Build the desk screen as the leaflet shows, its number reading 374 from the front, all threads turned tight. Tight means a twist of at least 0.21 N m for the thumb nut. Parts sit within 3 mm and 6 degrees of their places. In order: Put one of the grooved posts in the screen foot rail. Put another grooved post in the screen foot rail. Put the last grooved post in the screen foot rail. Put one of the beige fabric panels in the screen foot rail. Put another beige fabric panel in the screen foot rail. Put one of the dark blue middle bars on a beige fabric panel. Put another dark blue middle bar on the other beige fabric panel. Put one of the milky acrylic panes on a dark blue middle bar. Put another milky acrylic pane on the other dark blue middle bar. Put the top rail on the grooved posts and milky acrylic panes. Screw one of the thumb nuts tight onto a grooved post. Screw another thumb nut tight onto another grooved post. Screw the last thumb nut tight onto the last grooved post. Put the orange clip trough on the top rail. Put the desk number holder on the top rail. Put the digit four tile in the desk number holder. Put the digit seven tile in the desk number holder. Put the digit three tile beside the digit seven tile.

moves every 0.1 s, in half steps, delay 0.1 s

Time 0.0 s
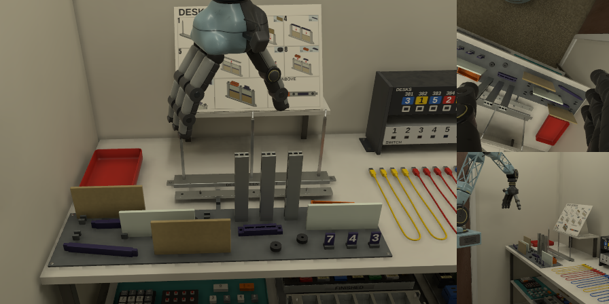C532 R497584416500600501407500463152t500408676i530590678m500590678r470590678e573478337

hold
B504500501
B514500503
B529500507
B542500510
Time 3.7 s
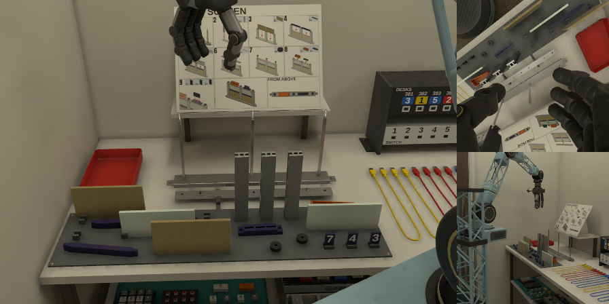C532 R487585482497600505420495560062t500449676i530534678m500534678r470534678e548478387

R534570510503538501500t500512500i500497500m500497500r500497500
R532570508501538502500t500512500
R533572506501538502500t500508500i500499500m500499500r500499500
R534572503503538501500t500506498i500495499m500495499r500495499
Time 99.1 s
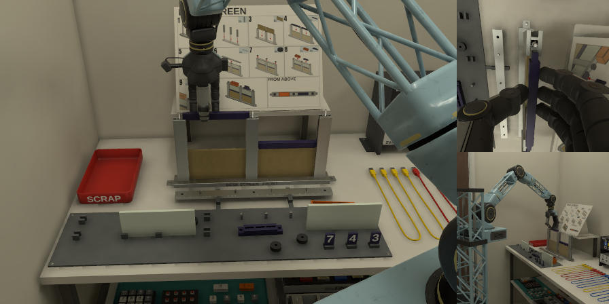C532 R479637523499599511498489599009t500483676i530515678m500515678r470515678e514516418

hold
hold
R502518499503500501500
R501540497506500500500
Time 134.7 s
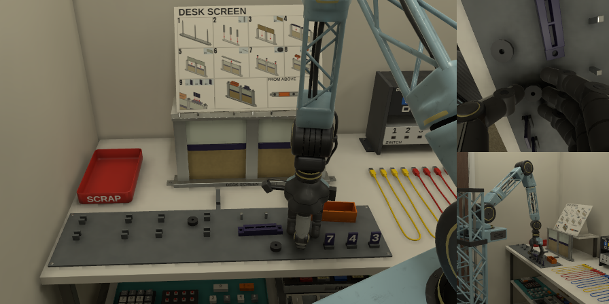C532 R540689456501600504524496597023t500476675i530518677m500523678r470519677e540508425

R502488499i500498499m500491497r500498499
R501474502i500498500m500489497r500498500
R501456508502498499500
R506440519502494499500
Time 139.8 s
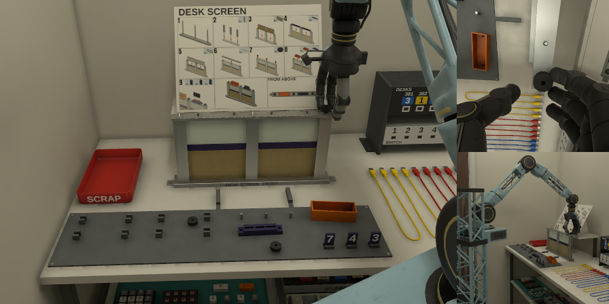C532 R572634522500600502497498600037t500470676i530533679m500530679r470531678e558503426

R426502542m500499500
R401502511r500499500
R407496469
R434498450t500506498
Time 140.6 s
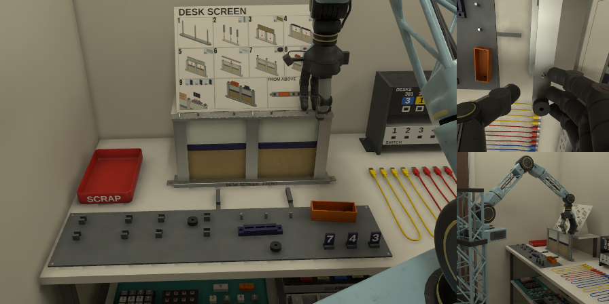C532 R559634521500600502497498600037t500469675i530529678m500530679r470534679e552502423

R552500526m500492498r500498500
R488500548m500498499
R424502542
R402500510
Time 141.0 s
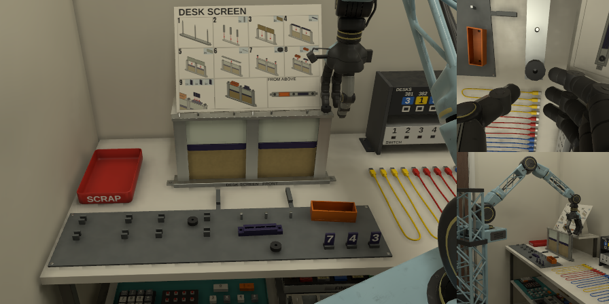C532 R570634526500600502498498600035t500469676i530529678m500528678r470528678e557505428

R410498470
R438500450t500506499
R511500459t500502499
R577498483
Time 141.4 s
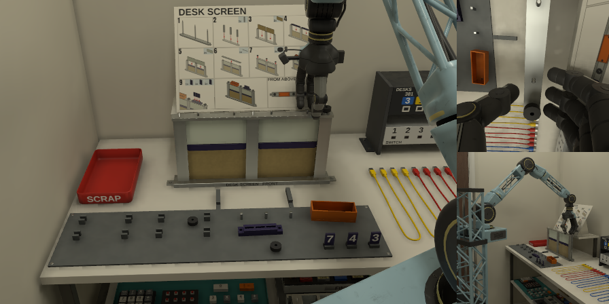C532 R553635523500600502497498600036t500468676i530529678m500528678r470528678e549504424

R615502500
R608500505r500493499
R552500526498502501500m500493499r500498499
R485500547m500498500
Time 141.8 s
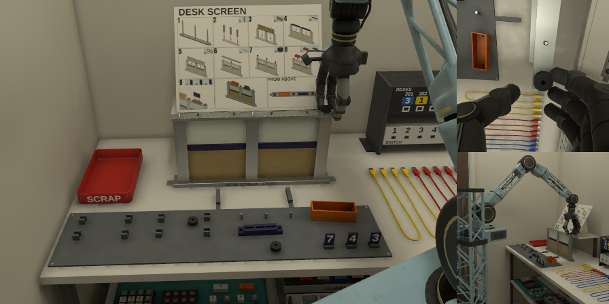C532 R570634522500600502497498600038t500469675i530534679m500531678r470529678e557502425

R424502542r500501500
R401500511e445512499
R410498470t500502500
R438500450t500506499
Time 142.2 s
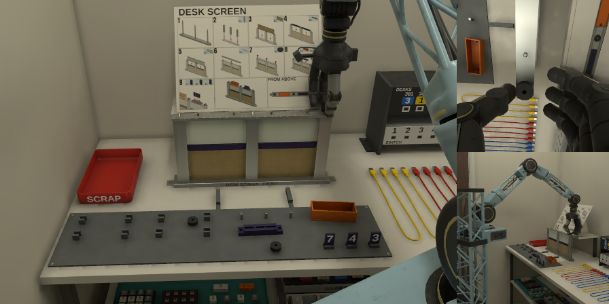C532 R561634528500600501498499600040t500465676i530529678m500529678r470528678e553507428

R511500459t500502500
R577498483
R617502499r500493499
R611500506r500493499
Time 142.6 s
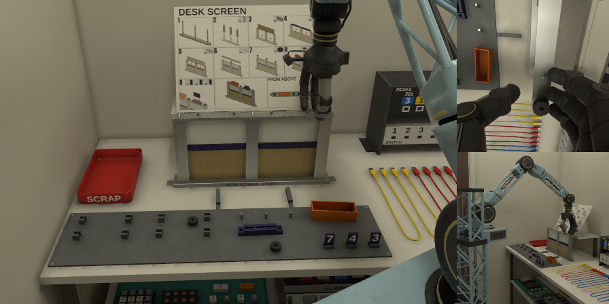C532 R562634521500600502497498600042t500469676i530529678m500535679r470532679e554502424

R552500526m500492498r500498499
R485500547i500493499m500497500r500499500
R424502542m500499500
R403500512i500499500
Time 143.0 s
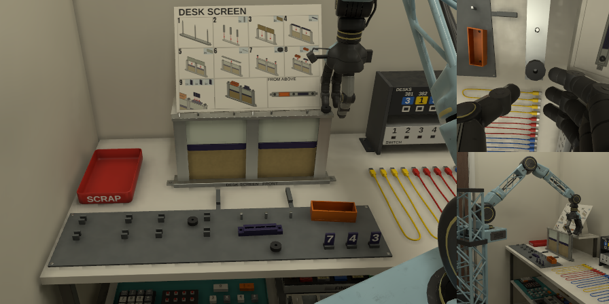C532 R570634526499600501498499600035t500469676i530529678m500528678r470528678e557505428

R410498470
R438500450t500506499
R511500459t500502500
R577498483t500501500
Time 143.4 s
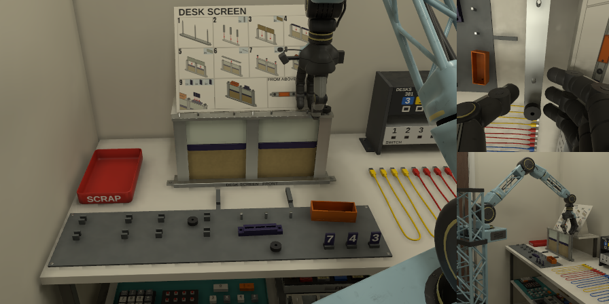C532 R553634522500600501498499600036t500469676i530528678m500528678r470532679e550503423

R617502499r500493498
R610500504r500493498
R552500526m500492498r500498499
R486500549m500498500e484536530
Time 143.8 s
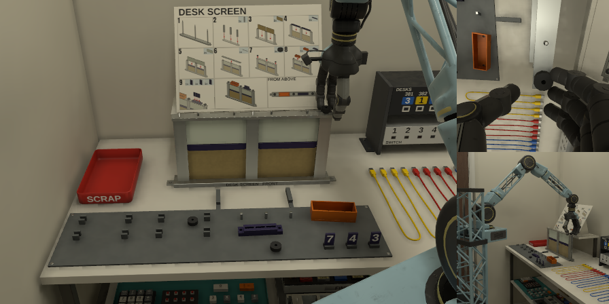C532 R572634522500600502498498600037t500469676i530534679m500529678r470528678e559503426

R424502542i500496499r500501500
R401502511i500499500
R410498470
R438500450t500506499
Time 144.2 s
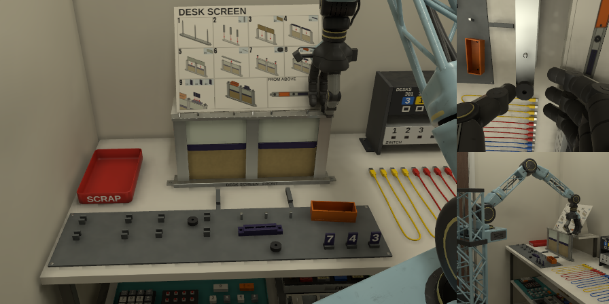C532 R561634528500600501498499600040t500465677i530528678m500529678r470528678e552507428

R511498459t500502500
R577496483t500501500
R617502499r500493499
R611502506m500499499r500493499
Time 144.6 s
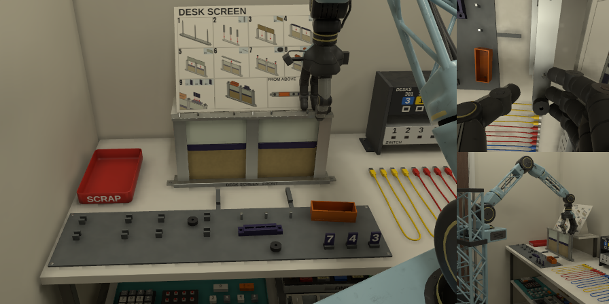C532 R559634521500600502497498600037t500469676i530529678m500530679r470534679e552502423

R552500526m500492498r500498500
R486500549i500493498m500498499
R424502542i500496499
R407502515i500499500
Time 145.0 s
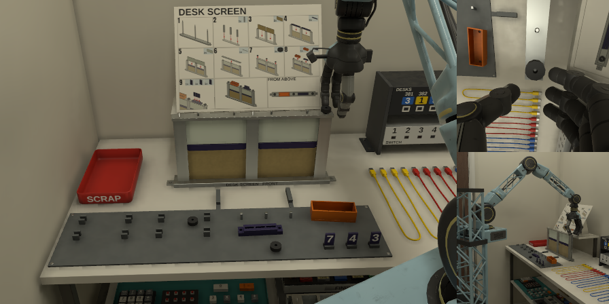C532 R570634526499600501498499600035t500469676i530529678m500528678r470528678e557505428

R431498501
Rt500506498
Rt500503499
R504498498t500501500
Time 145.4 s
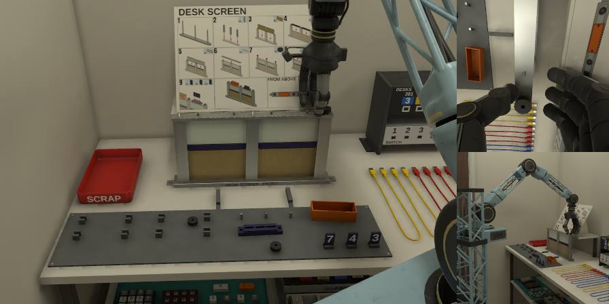C532 R557634528500600501498499600036t500468676i530529678m500528678r470528678e551507428

hold
hold
hold
hold
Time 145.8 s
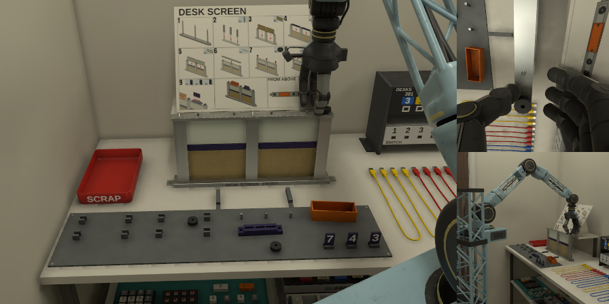C532 R557634528500600501498499600036t500469676i530529678m500528678r470528678e551507428

hold
R477500471
R466500445
R509496453
